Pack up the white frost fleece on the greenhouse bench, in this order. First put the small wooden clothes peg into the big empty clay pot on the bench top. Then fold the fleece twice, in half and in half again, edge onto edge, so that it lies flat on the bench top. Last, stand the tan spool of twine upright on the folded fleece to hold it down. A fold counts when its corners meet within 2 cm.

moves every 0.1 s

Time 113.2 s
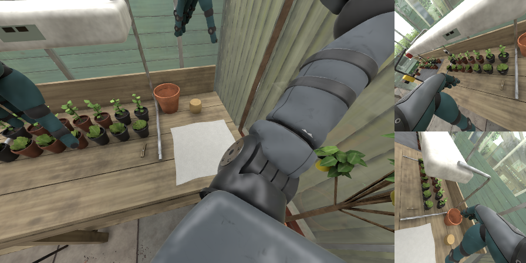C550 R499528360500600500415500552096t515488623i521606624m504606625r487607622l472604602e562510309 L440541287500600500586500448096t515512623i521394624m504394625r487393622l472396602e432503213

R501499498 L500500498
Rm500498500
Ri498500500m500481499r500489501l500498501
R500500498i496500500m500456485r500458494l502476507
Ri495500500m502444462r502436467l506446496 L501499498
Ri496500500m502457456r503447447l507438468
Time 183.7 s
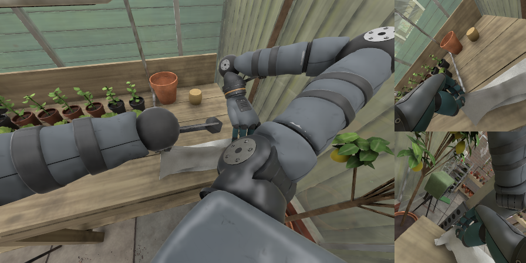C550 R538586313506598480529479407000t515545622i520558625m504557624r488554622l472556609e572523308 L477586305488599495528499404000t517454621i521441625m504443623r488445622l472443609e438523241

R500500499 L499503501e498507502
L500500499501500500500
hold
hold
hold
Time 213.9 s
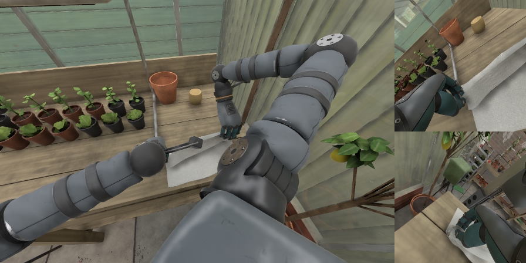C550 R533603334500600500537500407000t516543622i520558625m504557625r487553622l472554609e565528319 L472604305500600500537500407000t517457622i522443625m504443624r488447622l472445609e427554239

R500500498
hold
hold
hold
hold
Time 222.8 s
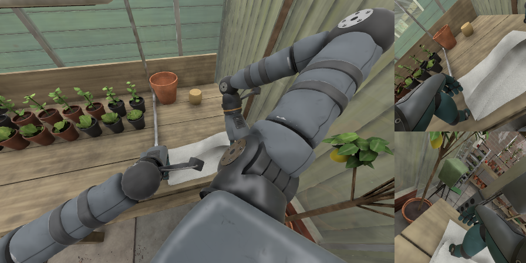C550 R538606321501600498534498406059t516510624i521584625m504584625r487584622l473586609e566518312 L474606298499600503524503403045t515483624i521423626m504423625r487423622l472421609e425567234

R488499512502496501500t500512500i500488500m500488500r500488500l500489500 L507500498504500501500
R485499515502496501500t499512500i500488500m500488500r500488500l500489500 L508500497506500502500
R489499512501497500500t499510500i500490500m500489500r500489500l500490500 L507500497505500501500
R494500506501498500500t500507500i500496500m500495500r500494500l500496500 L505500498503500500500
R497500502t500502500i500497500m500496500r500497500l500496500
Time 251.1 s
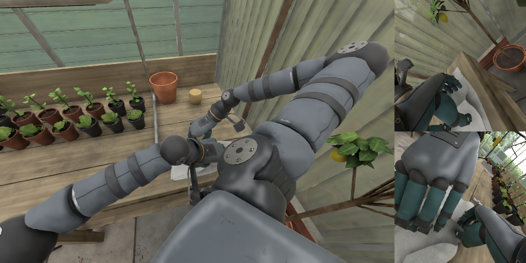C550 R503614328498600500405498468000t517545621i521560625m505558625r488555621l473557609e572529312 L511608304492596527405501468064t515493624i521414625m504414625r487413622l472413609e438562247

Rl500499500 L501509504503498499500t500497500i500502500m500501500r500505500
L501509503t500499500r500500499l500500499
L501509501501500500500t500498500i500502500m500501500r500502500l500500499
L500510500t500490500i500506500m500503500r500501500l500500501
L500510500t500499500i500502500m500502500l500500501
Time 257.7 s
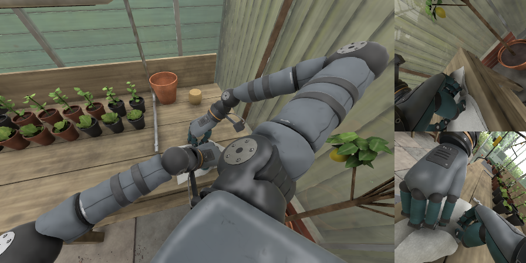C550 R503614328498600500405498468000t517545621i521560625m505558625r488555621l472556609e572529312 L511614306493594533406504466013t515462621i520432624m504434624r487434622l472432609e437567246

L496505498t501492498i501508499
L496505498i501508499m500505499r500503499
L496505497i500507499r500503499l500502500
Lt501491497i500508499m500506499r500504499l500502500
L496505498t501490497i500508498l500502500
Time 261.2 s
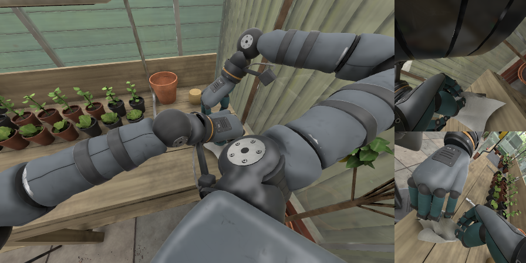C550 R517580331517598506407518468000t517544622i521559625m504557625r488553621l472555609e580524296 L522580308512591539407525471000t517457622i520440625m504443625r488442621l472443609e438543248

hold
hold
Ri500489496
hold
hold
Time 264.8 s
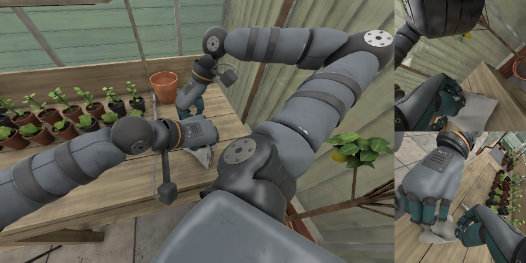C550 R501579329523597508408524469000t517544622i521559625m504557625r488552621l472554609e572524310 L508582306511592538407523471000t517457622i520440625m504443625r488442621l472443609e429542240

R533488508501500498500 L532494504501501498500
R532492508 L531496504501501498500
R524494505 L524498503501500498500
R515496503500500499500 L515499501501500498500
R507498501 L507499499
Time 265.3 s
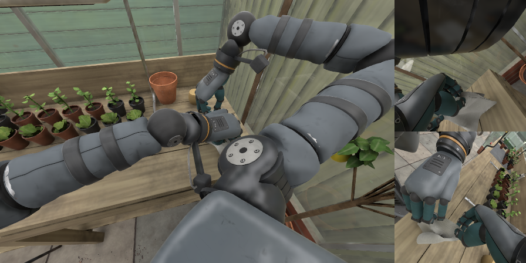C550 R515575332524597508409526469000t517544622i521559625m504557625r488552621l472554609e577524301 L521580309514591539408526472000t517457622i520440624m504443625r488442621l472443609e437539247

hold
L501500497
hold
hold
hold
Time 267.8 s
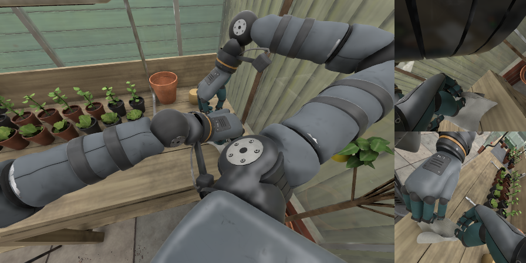C550 R516574332525596508409526469000t517544622i521559625m504557625r488552621l472554609e577524301 L522579309515591539408527472000t517457622i520440624m504443625r488442621l472443609e438539247

R497502499 L498503497
R494505498 L495506497
R489510497 L490511495500500501500
R484513496 L485515494
R479514495e491499514 L480516493500500501500
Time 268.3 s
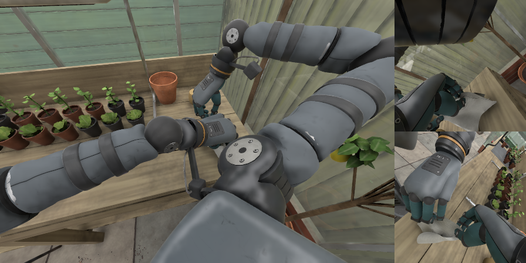C550 R511579331525596508409526469000t517544622i521559625m504557625r488552621l472554609e575524304 L518584308514591539408526472000t517457622i520440624m504443625r488442621l472443609e434542245

R475514494501501501500 L476516492499500502500
R472513493 L474515491
R471512493 L473514491
R472514493 L474515491500500499500
R473516493501500499500 L476516491500500498500e484527483
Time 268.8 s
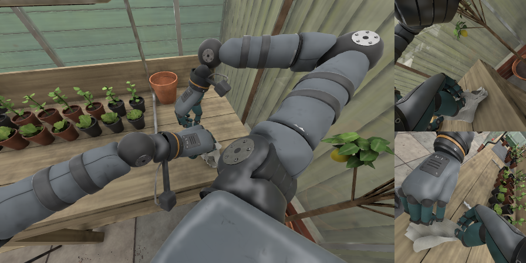C550 R497586328525596508408526470000t517544622i521559625m504557625r488552621l472554609e568526315 L504592305513591539408525471000t517457622i520440624m504443625r488442621l472443609e425548237

R474518494501500498500 L477516492501501498500
R475519494501500497500 L479517492501501497500
R478519494502500497500 L481517492501501497500
R481519495502500497500 L484517493501501497500
R484520496501500497500e477563519 L486517494501501497500
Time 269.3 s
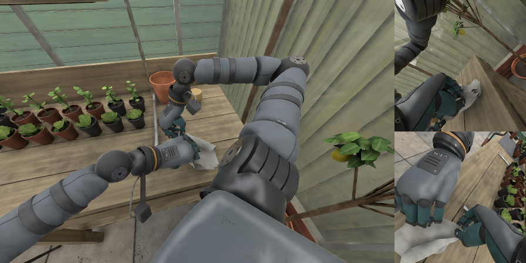C550 R484596325531595511410532470000t517544622i521559625m504557625r488552621l472554609e556544330 L493600302518589541409531473000t516457622i520440624m504443625r488442621l472443609e419561228

R487521497501500498500e477560509 L487517494501500497500
R488520497502500498500 L488517494501500498500
R489520497502501497500 L489516494501501498500
R490515497 L491513495
R493511497501499499500 L493511495500500499500l500501500
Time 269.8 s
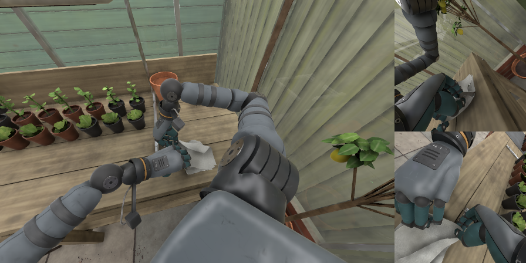C550 R478608324535593512412537471000t517544622i521559625m504557625r488552621l472554609e545568332 L487609301523588542410536474001t516457622i520440624m504442625r488442621l472443609e419572221

R497507498 L497506496500500499500
R499503499 L499503496
hold
hold
hold
R501500498500500500500
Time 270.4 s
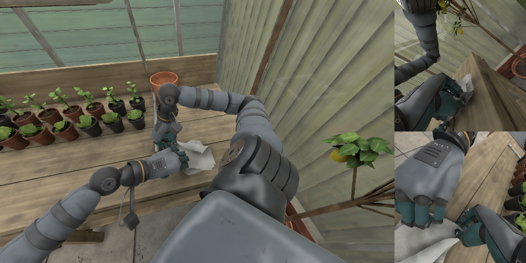C550 R477610324535593512412538471000t517544622i521559625m504557625r488552621l472554609e544570332 L486610300524587543411537474001t516457622i520440624m504442625r488442621l472444609e418573220

R501500497
R501499497t499505498i499494498m500499499r500504501l500504500
R501499497t498492501i500503500m500506500r500509500l500509500
Rt498483502i500508500m500511500r500514500l499513500
Rt498481502i500510500m500511500r500510499l500511500
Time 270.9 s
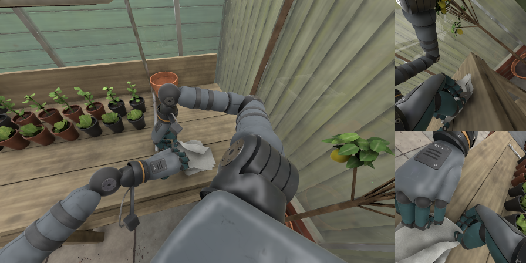C550 R477610323535593512412537471014t516534624i521563625m504564625r488563621l472565609e544570332 L486610300524587542410537474000t516457622i520440624m504443625r488442621l472444609e418573220

Rm500507500r500509500l501508500
Rt499494500i500503500
L500500499
Rl500501500
hold
R501499498
hold
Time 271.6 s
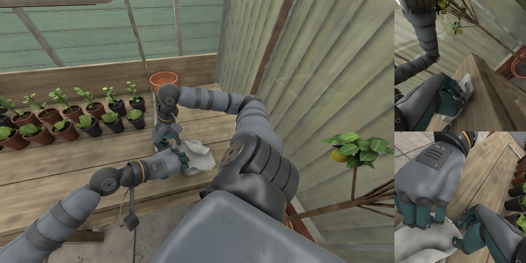C550 R477610323535593512412538471028t515525624i521568625m504569625r488569621l473570609e544570332 L486610300524587542410537474000t516457622i520440624m504443625r488442621l472444609e418574220

hold
hold
R501496499499499501500t500494500i500507500m500506500r500507500l500507500
R500491500499499503500t500489500i500511500m500511500r500511500l500511500
R501485503498498505500
R504480504497496506500
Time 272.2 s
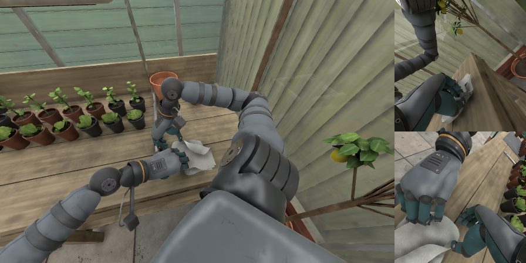C550 R477605324530595510411532467048t515516624i521578625m504579625r488579621l473581610e546567332 L486610300524587542410537474000t516457622i520440624m504443625r488442621l472444609e419574220

R509482506498494506500
R513486507498493505500
R514487506497492504500
R518487508497490504500t500496500i500505500m500504500r500505500l500505500
R528486513498487505500t500490500i500510500m500510500r500510500l500510499
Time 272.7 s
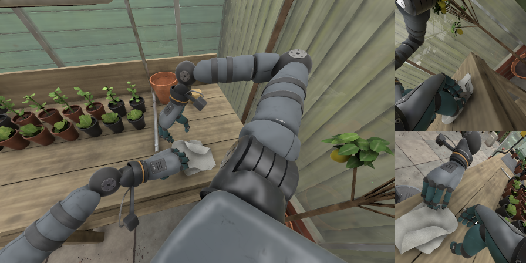C550 R485598329520598510416522451054t515513624i521582625m504581625r487582621l473584610e557537328 L486610300524587542411537474000t516457622i520440624m504443625r488442621l472444609e418574220

R535486515498482506500t500485500i500515500m500515500r500515500l500514497
R536489512498476504500t500486500i500513500m500513500r500513500l500511497
R534492508499471502500
R528496502501467500500r500503500
R524499496503465498500
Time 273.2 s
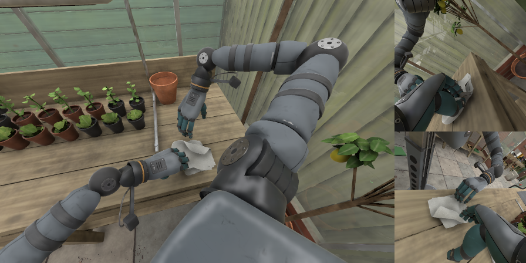C550 R501593334507598516449517415084t515497624i521596625m504596625r487597622l473596607e564530321 L486610300524587542410537474000t516457622i520440624m504443625r488442621l472444609e418574219

R522501494503464498500
R522501493503464498500e499499500
R520502491504468498500
R517504487503473498500
R512506481502482499500
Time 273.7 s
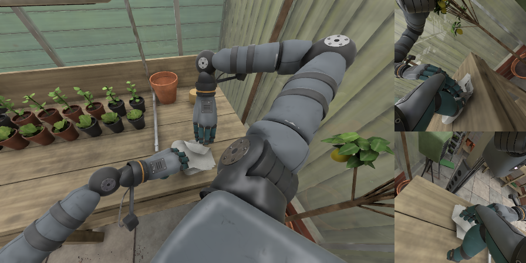C550 R512594330499597524505524403085t515497624i521596625m504596625r487597622l473596607e565528319 L486610300524587542410537474000t516457622i520440624m504443625r488442621l472444609e418574220

R507509477501490499500
R503512477500495499500
R500514479500499500500
R499516485
R499517491
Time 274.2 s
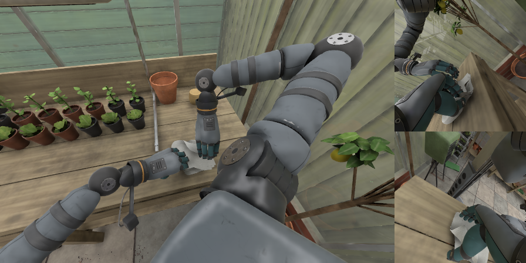C550 R512602320498597524512525404085t515497624i521596625m504596625r487597622l473596607e566527318 L486610300524587542410537474000t516457622i520440624m504443625r488442621l472444609e418574220

R500514495
R500509498
R500504498
hold
hold
hold
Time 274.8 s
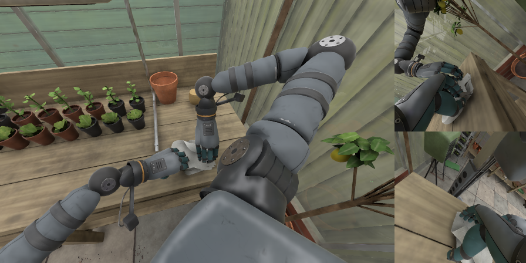C550 R512606320498597524511524404085t515497624i521596625m504596625r487597622l473596607e565529319 L486610300524587542410537474000t516457622i520440624m504443625r488442621l472444609e418574220

R499500501
R498501504
R497502508
R496502511
R496500512
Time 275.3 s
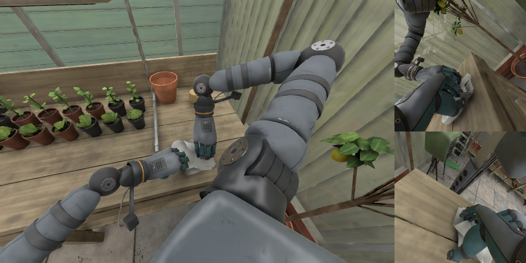C550 R511607324498597524511524404085t515497624i521596625m504596625r487597622l473596607e564531321 L486610300524587542410536474000t516457622i520440624m504443625r488442621l472444609e418574220

R497498512
R498496513
R499495513
R499494513
R500494513
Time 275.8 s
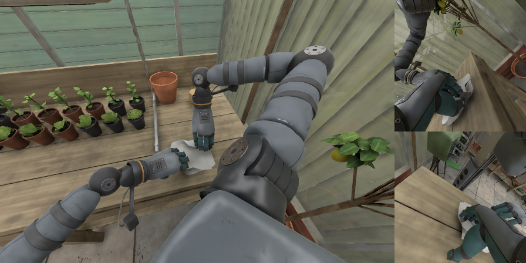C550 R509604332497597524511524404085t515497624i521596625m504596625r487597622l473596607e562534323 L486610300524587542410537474000t516457622i520440624m504443625r488442621l472444609e418573220

R500494514
R500494514
R501496514
R501497514
R500498514
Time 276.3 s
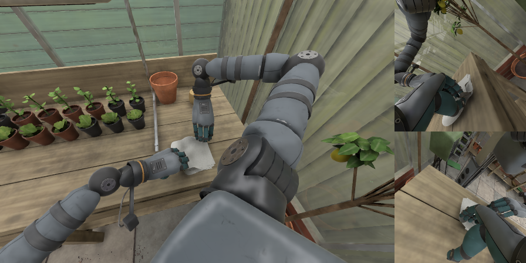C550 R509602341498597524511524404085t515497624i521596625m504596625r487597622l473596607e561537325 L486610300524587542410537474000t516457622i520440624m504443625r488442621l472444609e418573219

R499499514
R500498514
R500496513
R500492511
R500488509
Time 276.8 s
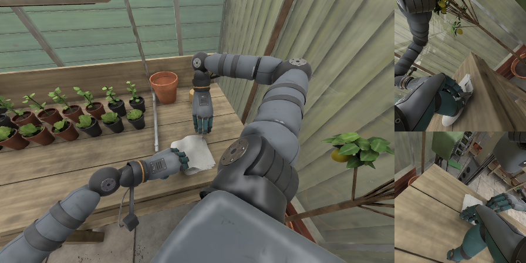C550 R509600348498597524511524404085t515497624i521596625m504596625r487597622l473596607e559541327 L486610300524587542410537474000t516457622i520440624m504443625r488442621l472444609e418573219

R500489506
R500492503
hold
R500498499
hold
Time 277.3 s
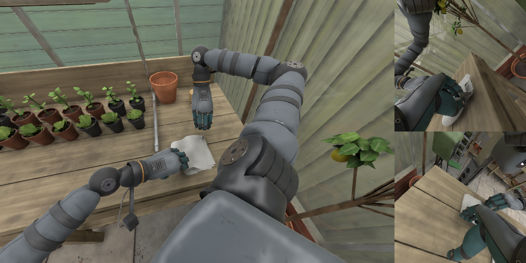C550 R509597350498597524511524404085t515497624i521596625m504596625r487597622l473596607e558543328 L486610300524587542410537474000t516457622i520440624m504443625r488442621l472444609e418573219

hold
R501500498 L500500497
L498500496
L496500494
L494499492
L493500491
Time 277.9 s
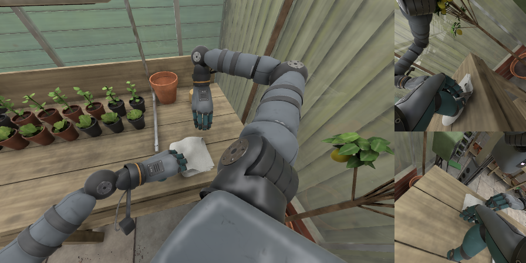C550 R509597350498597524511524404085t515497624i521596625m504596625r487597622l473596607e558543328 L484610298524587542410536474000t516457622i520440624m504443625r488442621l472444609e417574217

L492500490
L492500490
L492500490
L493500490
L493500492
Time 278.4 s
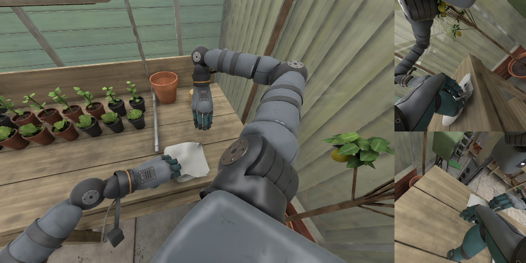C550 R509597350498597524511524404085t515497624i521596625m504596625r487597622l473596607e558543328 L479610293524587542410537474001t516457622i520440624m504443625r488442621l472444609e415574211

L495500494
L497500495e499498498
Le499497500
hold
hold
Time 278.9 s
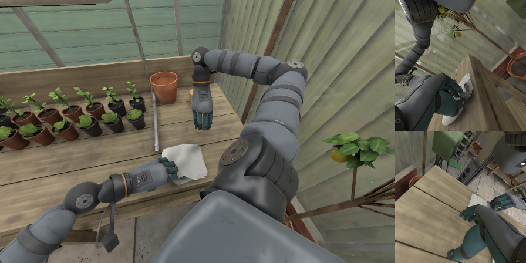C550 R509597350498597524511524404085t515497624i521596625m504596625r487597622l473596607e558543328 L478610291524587542410537474001t516457622i520440624m504443625r488442621l472444609e414574209

R499500496499503500500t500507500i500494500m500494500r500494500l500495502 L500499499
R498500493497507501500t500513500i500489500m500489500r500489500l500489502
R496502489495512501500t500514500i500488500m500488500r500488500l500488502
R495503485494518501500t500512500i500488500m500488500r500488500l500494501
R493504481492523502500t500506500i500497500m500499500r500494500l500498500
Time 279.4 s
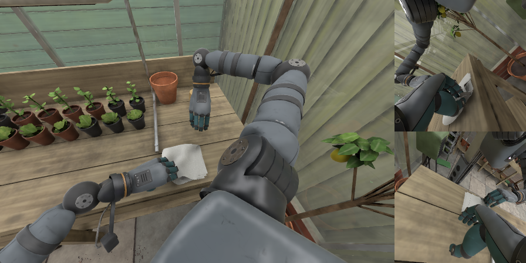C550 R507598346500598517493517402058t515511624i521584625m504584625r487584622l473584609e559541327 L478610292524587542410537474000t516457622i520440624m504443625r488442621l472444609e414574209

R492504479490525503500t500501500i500499500m500499500r500499500l500498500
R493503480490524503500t500501500i500499500m500499500r500498500
R494503483492520502500t501508500i500494500m500495500
R496502488495514501500t500501500i500498500m500498500r500498500
R498501492497509501500t500504500i500498500m500499500
